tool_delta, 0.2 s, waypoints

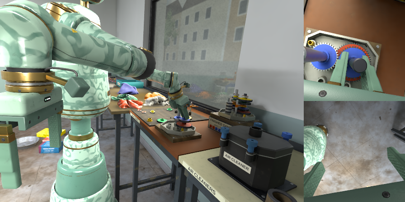R -193 172 270, 0 100 0, 4 0 -100, 110. L 183 246 813, 45 87 21, 41 0 -91, 22. Base. Camera 338, 1 21 98, 100 -6 0

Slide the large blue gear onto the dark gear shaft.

R500500500 L495500507500500500478 B500500500
